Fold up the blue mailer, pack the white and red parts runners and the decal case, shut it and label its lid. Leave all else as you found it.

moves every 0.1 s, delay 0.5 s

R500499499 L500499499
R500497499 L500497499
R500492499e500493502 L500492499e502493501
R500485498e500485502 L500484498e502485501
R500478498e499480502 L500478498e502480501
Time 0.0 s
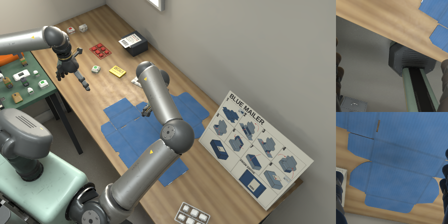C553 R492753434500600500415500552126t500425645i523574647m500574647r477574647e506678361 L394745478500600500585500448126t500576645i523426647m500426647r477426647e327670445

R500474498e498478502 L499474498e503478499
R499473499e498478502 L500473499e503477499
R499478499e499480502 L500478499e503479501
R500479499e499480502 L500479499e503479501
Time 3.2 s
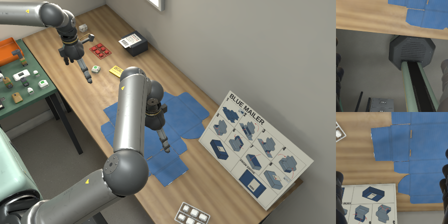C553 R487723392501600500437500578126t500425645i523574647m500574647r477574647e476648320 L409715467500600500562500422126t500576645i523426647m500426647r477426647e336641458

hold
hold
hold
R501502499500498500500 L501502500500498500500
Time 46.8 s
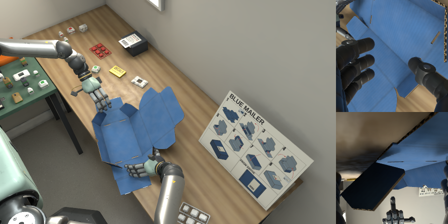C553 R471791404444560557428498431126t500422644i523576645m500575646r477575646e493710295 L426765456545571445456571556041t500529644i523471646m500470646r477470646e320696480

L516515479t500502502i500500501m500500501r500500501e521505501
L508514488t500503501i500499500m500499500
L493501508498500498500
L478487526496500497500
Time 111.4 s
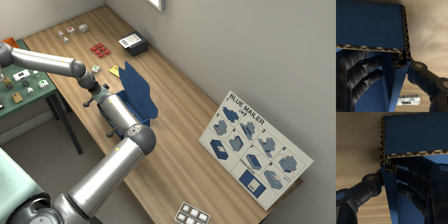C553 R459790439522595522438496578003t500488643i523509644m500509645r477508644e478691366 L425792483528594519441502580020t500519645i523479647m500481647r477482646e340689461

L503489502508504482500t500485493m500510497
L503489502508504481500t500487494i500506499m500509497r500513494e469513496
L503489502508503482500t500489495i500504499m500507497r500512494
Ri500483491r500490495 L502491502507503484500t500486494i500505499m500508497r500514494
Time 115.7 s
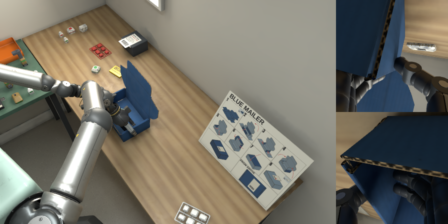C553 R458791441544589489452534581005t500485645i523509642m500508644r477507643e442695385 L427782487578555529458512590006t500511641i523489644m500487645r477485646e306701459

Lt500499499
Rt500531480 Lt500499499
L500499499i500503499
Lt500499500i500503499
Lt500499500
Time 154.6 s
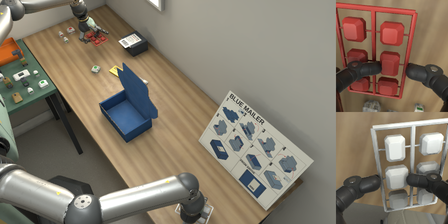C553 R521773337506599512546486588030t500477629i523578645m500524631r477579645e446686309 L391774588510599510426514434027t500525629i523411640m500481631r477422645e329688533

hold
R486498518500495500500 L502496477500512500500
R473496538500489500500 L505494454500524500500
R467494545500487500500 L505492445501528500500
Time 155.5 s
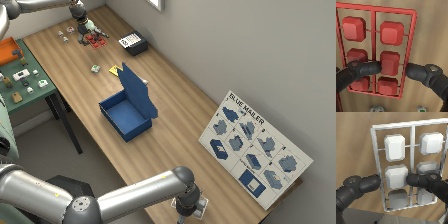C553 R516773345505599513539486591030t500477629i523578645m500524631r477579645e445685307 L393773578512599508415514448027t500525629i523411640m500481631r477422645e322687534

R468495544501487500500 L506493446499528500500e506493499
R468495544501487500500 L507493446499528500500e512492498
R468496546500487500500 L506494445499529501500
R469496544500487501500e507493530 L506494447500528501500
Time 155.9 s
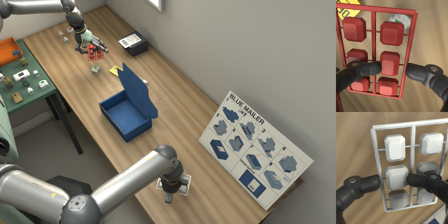C553 R502771365503599513520486597030t500477629i523578645m500524631r477579645e445683309 L395771554514599502402514489027t500525629i523411640m500481631r477422645e315687535

R468495545501487501500e506491532 L506494452500525500500
R469495544501487500500 L504495462499520500500
R468495544501487500500 L501497478499511500500t500489494m500516492
R468496544500487500500 L499499492
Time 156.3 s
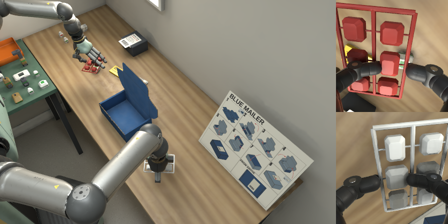C553 R489769385500599514501486599030t500477629i523578645m500524631r477579645e447681315 L398768530514599496406514531027t500525629i523411640m500481631r477422645e316684534

R468496545500487500500 L499499499
R469495545501487500500e499494542
R469495545501487500500
R468495544501487500500
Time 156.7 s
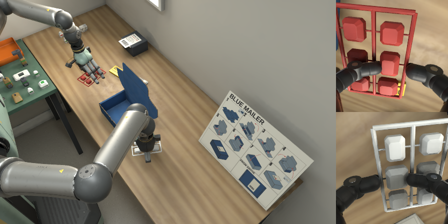C553 R476768405497599514481486597030t500477629i523578645m500524631r477579645e450678328 L400766510511599492424513564027t500525629i523411640m500481631r477422645e323681533

R468496543501487500500
R469495543501487500500
R473496537500489500500
R479496529500492500500e489497533
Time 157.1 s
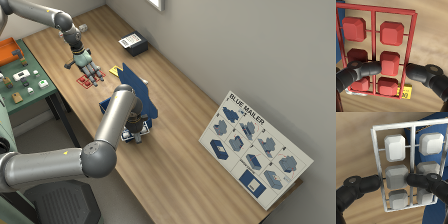C553 R462766425495599513462486592030t500477629i523578645m500524631r477579645e451676345 L400766508510599491426514566027t500525628i523411640m500480631r477422645e323681533

R488498515501496500500e493497518
R496499503e498500506 L500499498500501500500
R500499498
hold
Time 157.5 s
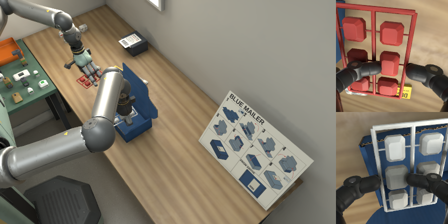C553 R449765444492599512445486582030t500477629i523578645m500524631r477579645e449675364 L400766508510599491426514566027t500525628i523411640m500480631r477422645e323681533

hold
hold
hold
hold
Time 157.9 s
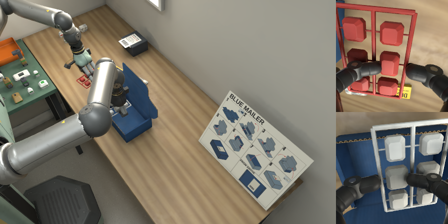C553 R443764453491599511439486578030t500477629i523578645m500524631r477579645e446674372 L400766508510599491426514566027t500525628i523411640m500480631r477422645e323681533

hold
R513513508
R525527516499499500500 L500499499
R521535514
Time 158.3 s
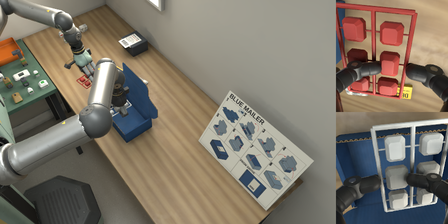C553 R443764453491599511439486578030t500477629i523578645m500524631r477579645e446674372 L400766508510599491426514566027t500525628i523411640m500480631r477422645e323681533

R510535507
R502538500
R500540497
R499537498
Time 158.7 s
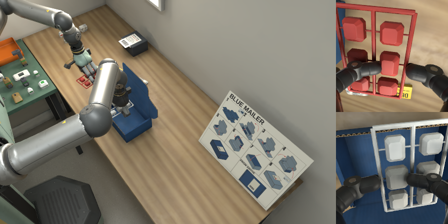C553 R447768455491599511439486578030t500477629i523578645m500524631r477579645e446675374 L400766508510599491426514566027t500525628i523411640m500480631r477422645e323680533

R499530499e499518506
R499521499e499511505
R500512499t500508497m500487494
R499505498t500503499m500495498
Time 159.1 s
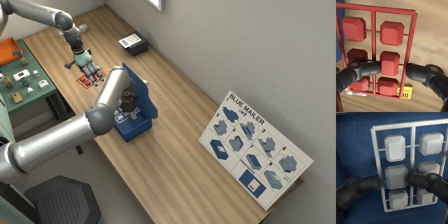C553 R451785459491599510438486578030t500477629i523578645m500524631r477579645e445685382 L400766508510599491426514566027t500525628i523411640m500480631r477422645e323680533

Rt500499500m500501500
hold
Rt500498500m500502500
hold
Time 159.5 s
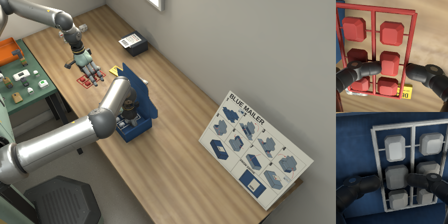C553 R452796459491599510438486578030t500477629i523578645m500524631r477579645e445693384 L400766508510599491426514566027t500525628i523411640m500480631r477422645e323680533

Rt500496500m500504500
Rt500492500i500508496m500508500r500508496
Rt500491500i500516491m500508501r500514492
Rt500492501i500517490r500515491
R500500499t500494501i500516490m500502501r500513491 Lm500515493
Rt500495501i500510492r500512491
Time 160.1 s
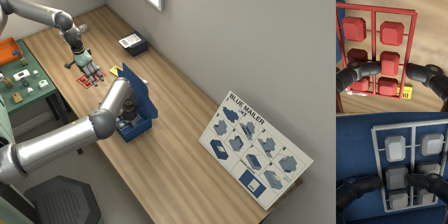C553 R451797459491599511438486578032t500476629i523578645m500525630r477579645e445694384 L400766508510599491426514566027t500525628i523411640m500480631r477422645e323680533

Ri500507494r500509493
Ri500504496r500506495
hold
Ri500502499
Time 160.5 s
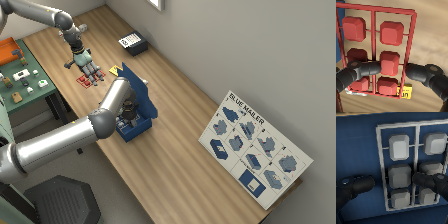C553 R451797459491599511438486578046t500469629i523590638m500533631r477590639e445694384 L400766508510599491426514566027t500525628i523411640m500480631r477422645e323680533

Rr500501499
R500496498m500500501
R500478498
R500458499t500499500m500499499
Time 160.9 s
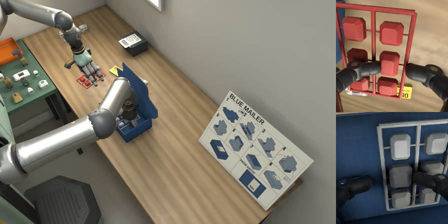C553 R451797459491599510438486577049t500467629i523601630m500533631r477601630e445694384 L400766508510599491426514566027t500525628i523411640m500480631r477422645e323680533

R500448499t500501500
R500447498 L500498498
R502457495t500502499e497473493 L503499494
R506471489501500499500 L508499488500501500500
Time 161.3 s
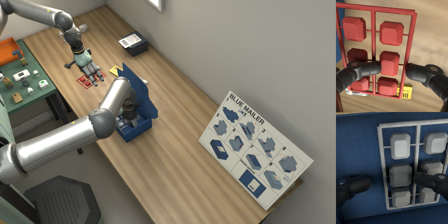C553 R451796458491599510438487578050t500465629i523603629m500533632r477602629e445694384 L400766508510599491426514566027t500525628i523411640m500480631r477422645e323680533

R514482478502498498500 L517499477500503500500
R521490467502497497500t500501500 L526498466500504500500
R525495460503496496500 L531499460500504500500
R525496459503496496500 L532499458500505500500e545493484
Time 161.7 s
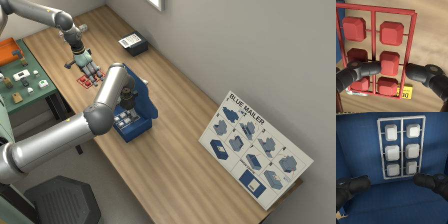C553 R452774458492599511438486577049t500465630i523603629m500532631r477603629e445682380 L400766508510599491426514566027t500525628i523411640m500480631r477422645e324680533

R524497459503496495500 L531499458500505500500e545493481
R524497459503496495500 L531499459500504499500e544495478
R524497459503496496500 L531500459500505499500
R525497460503496496500 L531499459500505499500
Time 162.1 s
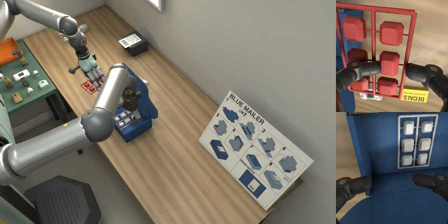C553 R459768448495599513435487575048t500467629i523603629m500532631r477603629e447676370 L409766497510599490429514569027t500525628i523411640m500480631r477422645e333679531

R523497464503497496500e499499466 L529499462500504500500
R518498469502498496500 L523499469500504500500
R510498482 L513499482
R501499495500499499500
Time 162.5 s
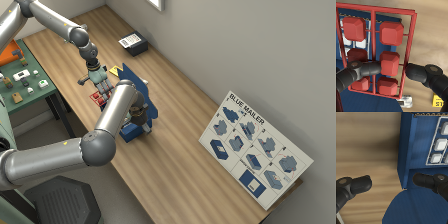C553 R470767430501598518430488570047t500467629i523603629m500532631r477603629e450674350 L423766479509599490434513574027t500525628i523411640m500480631r477422645e352676522

hold
hold
R499499500
hold
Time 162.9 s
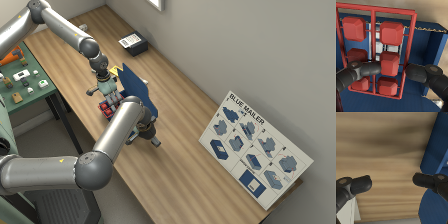C553 R479766415506597522426489567047t500467629i523603629m500532631r477603629e450674334 L435766464508599490439513578027t500525628i523411640m500480631r477422645e368676511

R500499499 L499499499
hold
R499499500
hold
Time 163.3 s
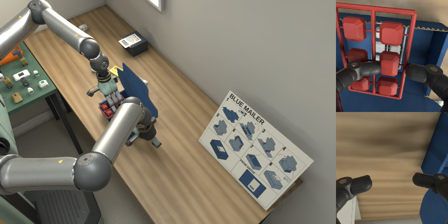C553 R479766416506597522426490566047t500467629i523603629m500532631r477603629e450674332 L435766464508599489439514578027t500525628i523411640m500480631r477422645e369676510

hold
L513510509500501500500
L526522517500502500500
L523526515
L512525509500501499500
